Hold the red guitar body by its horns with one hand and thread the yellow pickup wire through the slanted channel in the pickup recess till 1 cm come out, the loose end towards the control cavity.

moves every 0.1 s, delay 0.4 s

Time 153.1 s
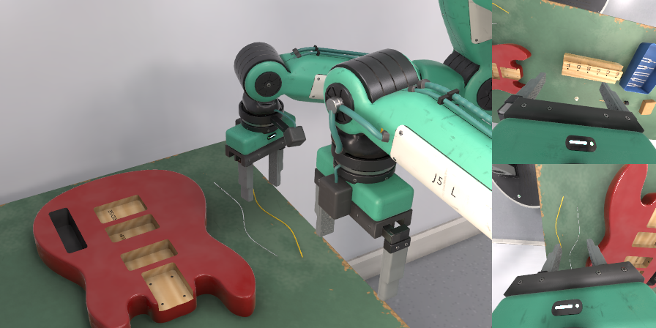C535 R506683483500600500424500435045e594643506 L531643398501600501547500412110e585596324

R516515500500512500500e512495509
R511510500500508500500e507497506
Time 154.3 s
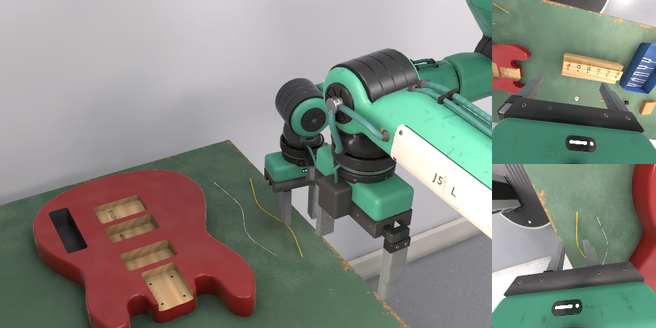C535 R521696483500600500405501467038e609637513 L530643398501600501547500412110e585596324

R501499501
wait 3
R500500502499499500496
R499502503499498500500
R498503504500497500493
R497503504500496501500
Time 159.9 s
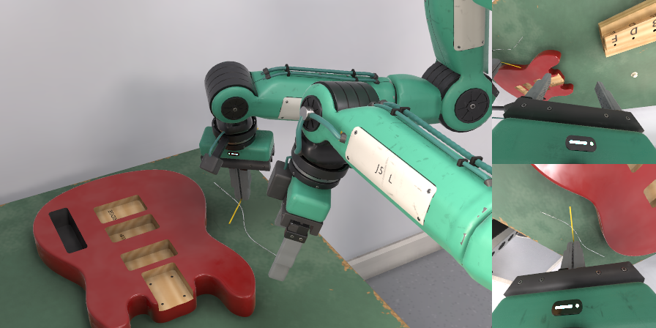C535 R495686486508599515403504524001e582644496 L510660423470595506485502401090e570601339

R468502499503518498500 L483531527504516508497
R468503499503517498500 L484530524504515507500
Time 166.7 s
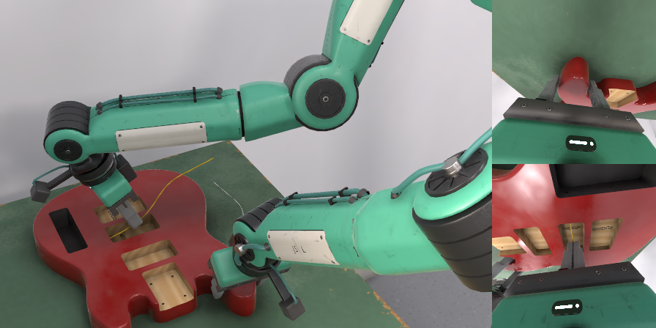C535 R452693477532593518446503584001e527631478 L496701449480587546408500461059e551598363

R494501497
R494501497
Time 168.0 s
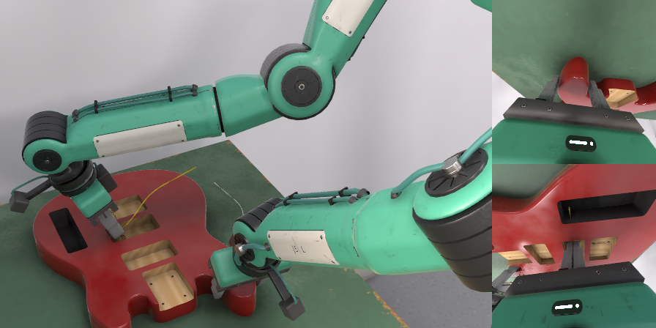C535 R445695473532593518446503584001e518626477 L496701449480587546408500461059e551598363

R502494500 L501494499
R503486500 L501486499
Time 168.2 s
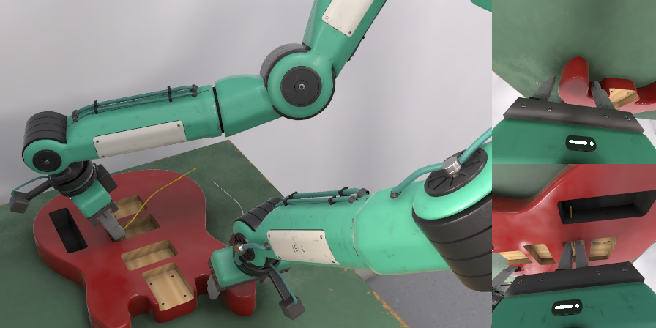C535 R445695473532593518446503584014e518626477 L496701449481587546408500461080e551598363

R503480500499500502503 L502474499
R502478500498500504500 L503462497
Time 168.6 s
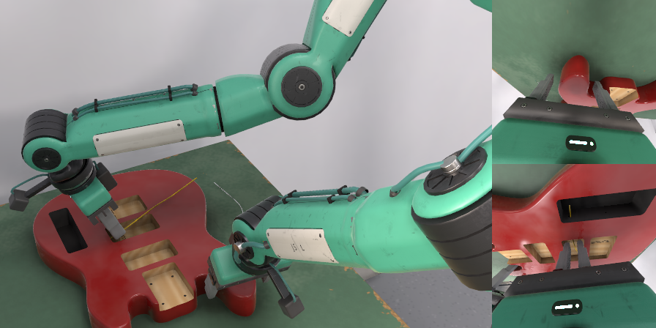C535 R445694474532593517446503584014e518626477 L496700449481587546408500461080e551598362

R497476497492500514507 L508465489
R497475497491500515500 L506475492501500500500
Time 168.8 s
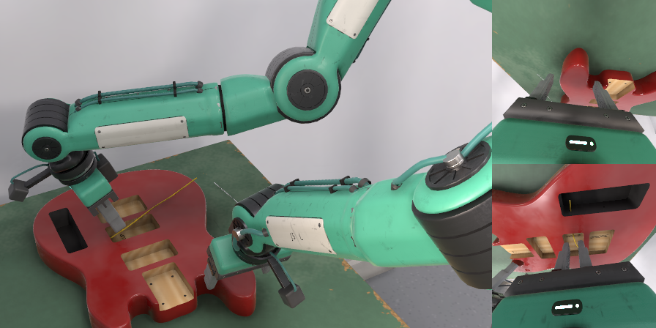C535 R445689474530594516446503584017e520627476 L496693449481587546408500461080e550595360

R497476498492500515506 L504486495
R496477498492500514500 L502494498
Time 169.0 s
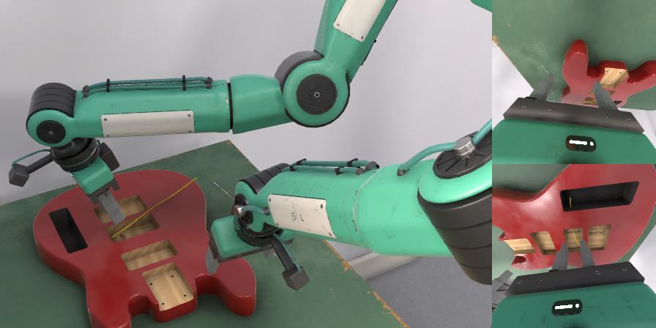C535 R444685473524596513446502584024e523629476 L497684447481587546408500461080e549589355

R497481498493500511503
R498487499495500508500
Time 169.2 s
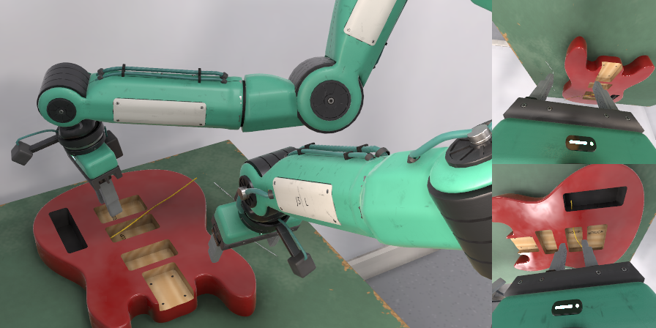C535 R444680473513599507446502584031e528631476 L499677444480587546408500461080e549583350

R499492499498500505500
L502499500
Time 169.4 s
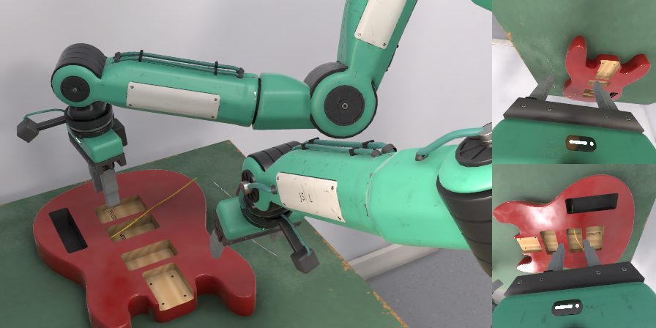C535 R443675472502600501446501584037e533633475 L499675443480587546408500461080e550582348

hold
R502499500
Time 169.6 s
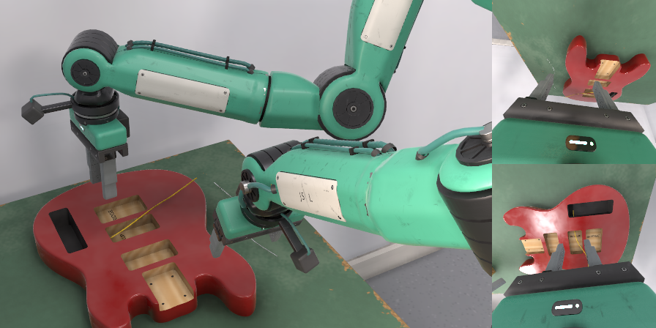C535 R442671472495600496446501584040e536634474 L499675444481587546408500461080e550581348

hold
hold
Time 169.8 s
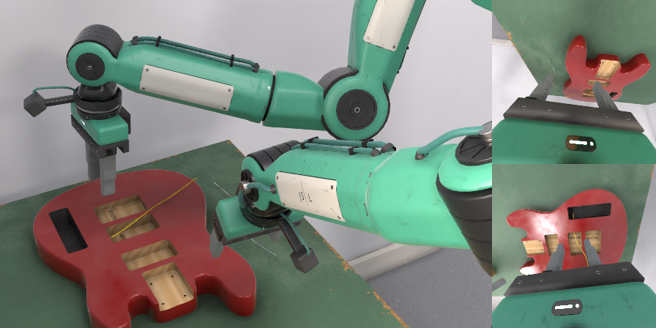C535 R441670472491599495446500584040e538634473 L499675444481587546408500461080e550581348

hold
hold
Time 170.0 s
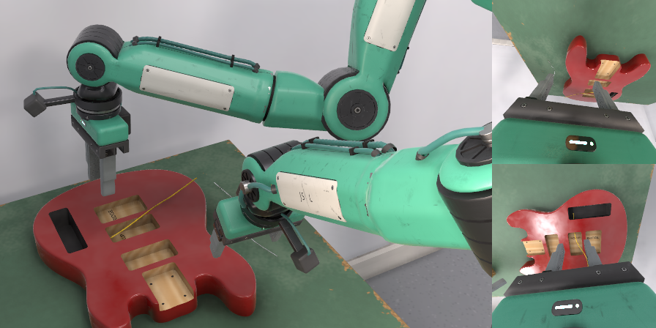C535 R441670472492599495446500584040e538634473 L499675443481587546408500461080e550581347

hold
hold
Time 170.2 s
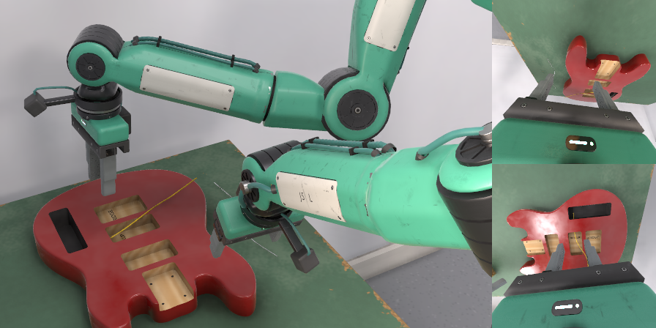C535 R442670472492600495446500584040e538634473 L499675444481587546408500461080e550581347

hold
hold
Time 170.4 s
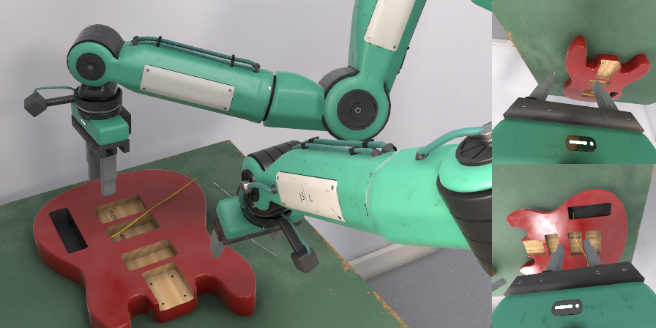C535 R442670472492600495446500584040e538634473 L499675444481587546408500461080e550581347

hold
hold
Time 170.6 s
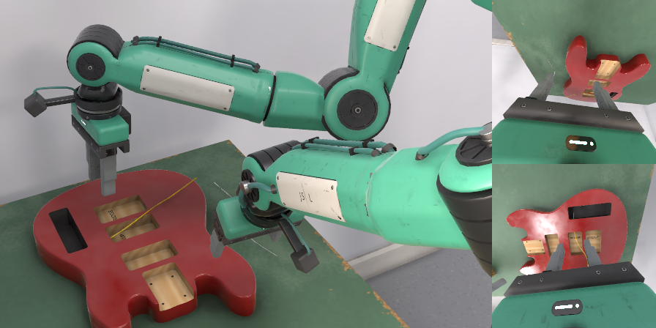C535 R442670472492600495446500584040e538634473 L499675443481587546408500461080e550581347

done
